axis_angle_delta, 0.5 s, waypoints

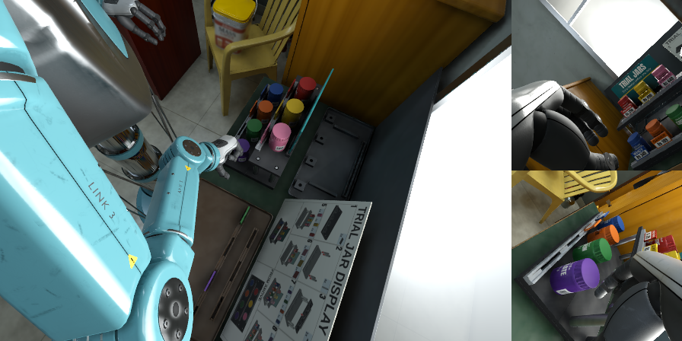R 222 -270 972, 15 -30 -94, 90 44 0, 42, tips 15 7 124, 15 86 126, 6 44 74. L 246 141 1080, 42 -52 -74, -47 57 -67, 22, tips 15 -28 125, 21 -65 125, 4 -65 126. Base. Camera 85 -481 1578, 27 24 -93, 79 -61 7

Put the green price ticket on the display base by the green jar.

right position: -5.1 -12.3 -5.3; rotation: -0.96 0.16 -0.23 0.2; gripper: 4.2; index: 0.0 0.0 0.0; middle: 0.0 0.0 -0.1
left position: 0.0 0.0 0.0; gripper: 2.1; thumb: 0.0 0.0 0.0; index: 0.0 0.1 0.0
base: 0.0 0.0 0.0
